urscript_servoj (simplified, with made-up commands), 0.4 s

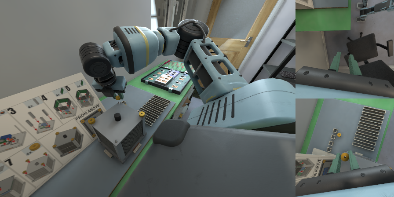R joints -26 134 65 114 90 -95 -58, 500 -294 1002, 21 -36 -91, -87 -50 0, 24. L joints 151 79 -85 122 116 -116 126, 347 381 1083, 0 0 -100, -97 25 0, 26. Torso joints 364. Base. Head -55 38. Camera 179 -71 1277, 45 -65 -62, -82 -57 0
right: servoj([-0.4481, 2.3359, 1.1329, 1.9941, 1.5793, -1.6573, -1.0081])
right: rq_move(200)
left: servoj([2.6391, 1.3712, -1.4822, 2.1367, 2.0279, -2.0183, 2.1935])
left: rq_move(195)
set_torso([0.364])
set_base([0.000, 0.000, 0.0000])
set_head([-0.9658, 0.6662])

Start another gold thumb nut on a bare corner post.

right: servoj([-0.4553, 2.3383, 1.1279, 1.9945, 1.5721, -1.6489, -1.0033])
right: rq_move(255)
